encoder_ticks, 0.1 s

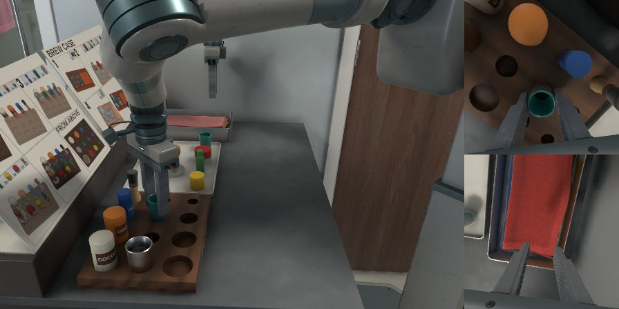R joints 78 -12 -87 34 79 -83 -3, 733 103 143, 0 0 -100, 75 -66 0, 39. L joints 23 91 -60 117 72 -56 -55, 347 555 65, 0 0 -100, 100 7 0, 40. Torso joints 795. Base. Camera -319 894 571, 68 -57 -46, -64 -77 1
2939,1914,1060,2437,2948,1101,2017,39,2305,3089,1366,3378,2868,1406,1424,40,795,0,0,2048

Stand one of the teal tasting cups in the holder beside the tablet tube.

2939,1914,1060,2437,2948,1101,2017,39,2301,3083,1362,3372,2862,1411,1425,36,795,0,0,2048
